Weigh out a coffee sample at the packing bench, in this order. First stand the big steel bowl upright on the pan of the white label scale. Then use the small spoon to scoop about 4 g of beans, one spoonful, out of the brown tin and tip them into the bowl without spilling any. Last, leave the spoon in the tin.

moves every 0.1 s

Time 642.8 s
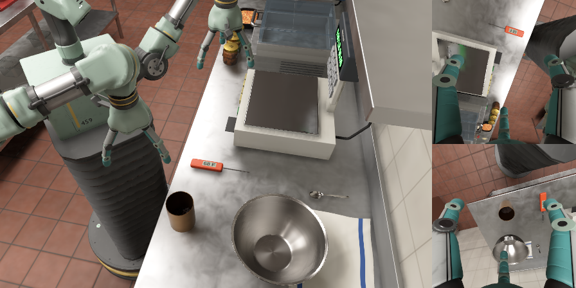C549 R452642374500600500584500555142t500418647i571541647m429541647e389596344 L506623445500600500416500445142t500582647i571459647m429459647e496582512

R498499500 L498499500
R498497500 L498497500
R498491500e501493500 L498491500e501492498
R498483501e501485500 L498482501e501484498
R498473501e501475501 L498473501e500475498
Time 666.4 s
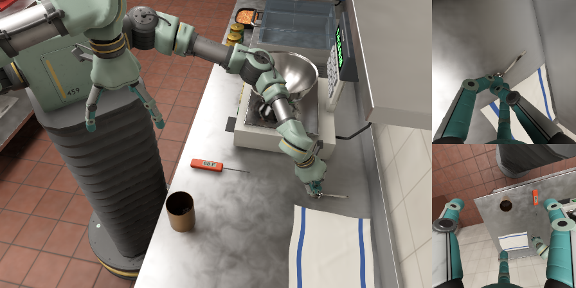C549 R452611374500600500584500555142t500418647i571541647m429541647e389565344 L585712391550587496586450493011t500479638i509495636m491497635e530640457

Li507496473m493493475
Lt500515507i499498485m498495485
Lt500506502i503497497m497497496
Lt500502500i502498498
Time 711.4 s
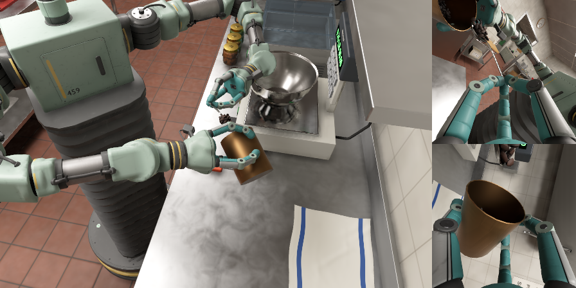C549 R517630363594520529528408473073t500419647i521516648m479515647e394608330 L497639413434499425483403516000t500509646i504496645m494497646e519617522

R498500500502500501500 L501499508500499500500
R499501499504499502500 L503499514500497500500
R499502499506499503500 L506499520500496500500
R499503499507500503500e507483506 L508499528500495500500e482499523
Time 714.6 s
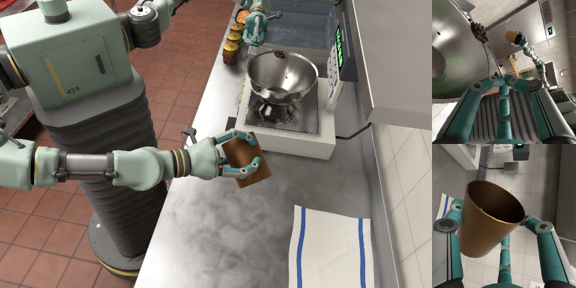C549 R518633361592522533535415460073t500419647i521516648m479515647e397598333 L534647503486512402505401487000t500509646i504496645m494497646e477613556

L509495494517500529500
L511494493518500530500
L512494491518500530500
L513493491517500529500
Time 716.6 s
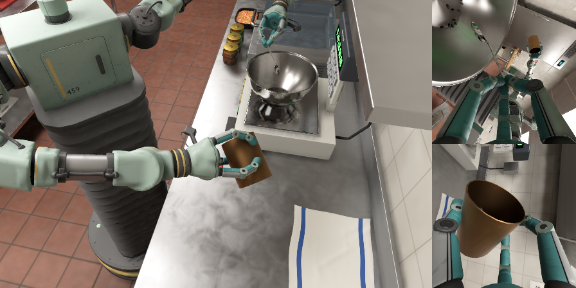C549 R518633361592522533535415460073t500419647i521516648m479515647e397598333 L545644497466537414567446450000t500509646i504496645m494497646e498597542

L490485504494500490500
L485475507489500482500
L479467506485501476500
L474461500483502472500
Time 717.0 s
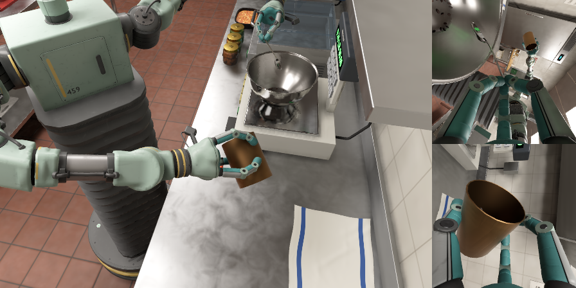C549 R518633361592522533535415460073t500419647i521516648m479515647e397598333 L542639499471534411558432455000t500509646i504496645m494497646e492596546

L470461488484504473500
L469466470487507479500e470494513
L469472452491509486500e484491505
L469479436495512493500
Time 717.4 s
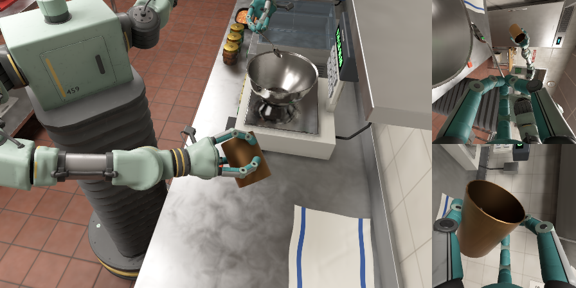C549 R518632361592522533535415460073t500419647i521516648m479515647e397598333 L534629494474528408539415464000t500509646i504496645m494497646e481594552

L470483427498513498500
L469486422500514500500
L469487420501514501500
L468487420502514501500
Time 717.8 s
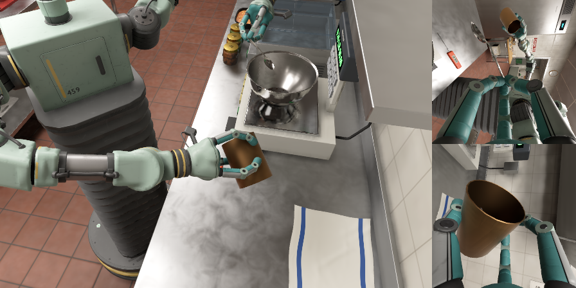C549 R518633361592522533535415460073t500419647i521516648m479515647e397598333 L524624469461527412530413460000t500509646i504496645m494497646e484591549

L468487420502514502500
L468487419501514502500
L469488419501514502500
L469488418501514502500
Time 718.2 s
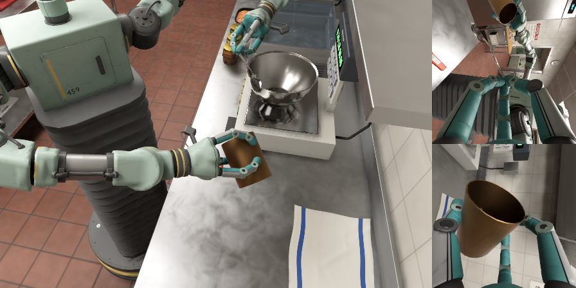C549 R518633361592522533535415460073t500419647i521516648m479515647e397598333 L515620445447528420525415454000t500509646i504496645m494497646e496591542

L470488419501513501500
L470489420501513501500
L472490423501512501500
L477495428500511501500
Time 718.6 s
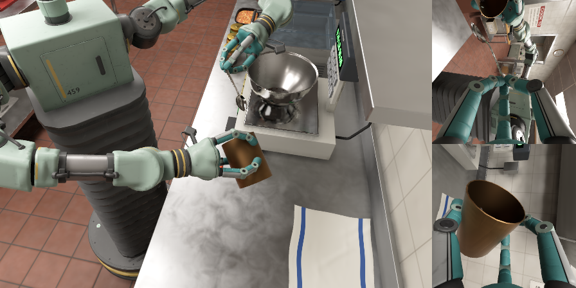C549 R518633361592522533535415460073t500419647i521516648m479515647e397598333 L506618421435529429518416449000t500509646i504496645m494497646e514601527

L485501436500508501500
L494509446499505501500
L501516455499503501500
R497498502 L506521463498501500500
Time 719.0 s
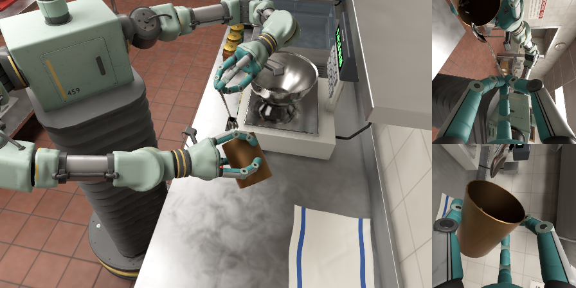C549 R519633361592522533535415460073t500419647i521516648m479515647e397598333 L503619405430528434515416448000t500509646i504496645m494497646e527620508

L508525468
L509526473497500498500
L509526475497500498500
L509525478496500498500
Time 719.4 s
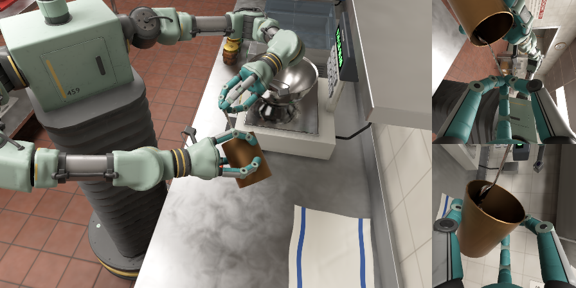C549 R518633361592522533535415460073t500419647i521516648m479515647e397598333 L505626395429527434515415449000t500509646i504496645m494497646e529628499

L508523480496500497500
L507520482495499497500
L505517485
L503513489497499498500
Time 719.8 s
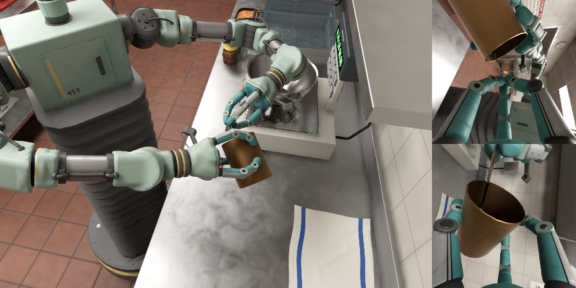C549 R518633361592522533535415460073t500419647i521516648m479515647e397598333 L509634387430525433512412454000t500509646i504496645m494497646e530634494

L502509492498500499500
hold
hold
hold
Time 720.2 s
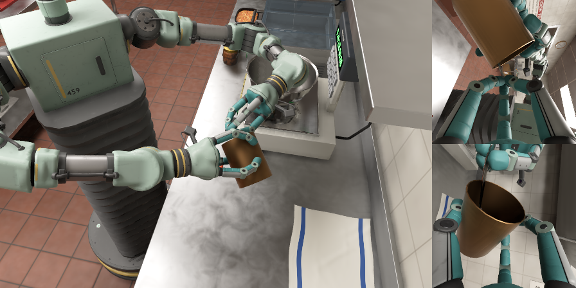C549 R518633361592522533535415460073t500419647i521516648m479515647e397598333 L510637385430525433512411455000t500509646i504496645m494497646e530636492

hold
hold
hold
hold
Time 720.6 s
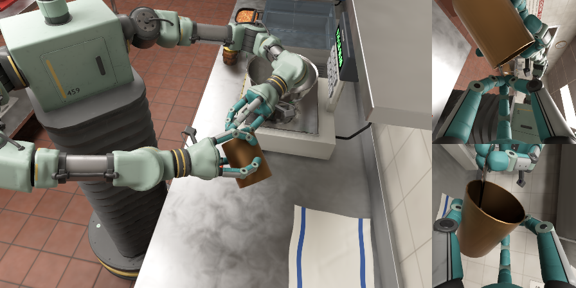C549 R518633361592522533535415460073t500419647i521516648m479515647e397598333 L510637385430525433512411455000t500509646i504496645m494497646e530636492

hold
hold
hold
hold
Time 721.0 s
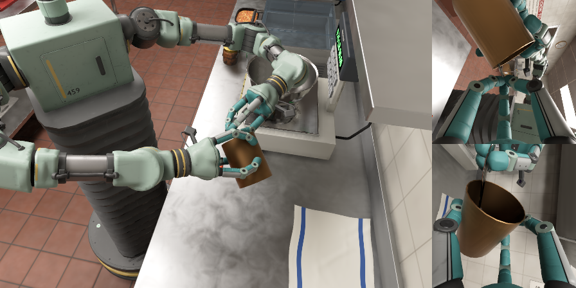C549 R518633361592522533535415460073t500419647i521516648m479515647e397598333 L510637385430525433512411455000t500509646i504496645m494497646e530636492

hold
hold
hold
hold
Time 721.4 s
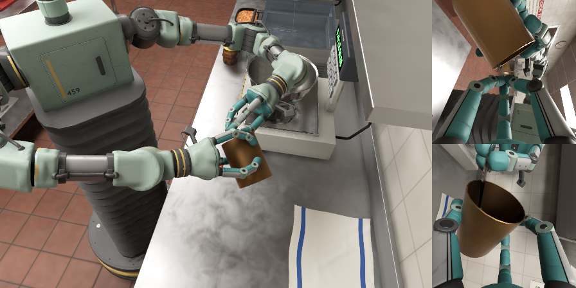C549 R518633361592522533535415460073t500419647i521516648m479515647e397598333 L510637385430525433512411455000t500509646i504496645m494497646e530636492

hold
hold
hold
hold
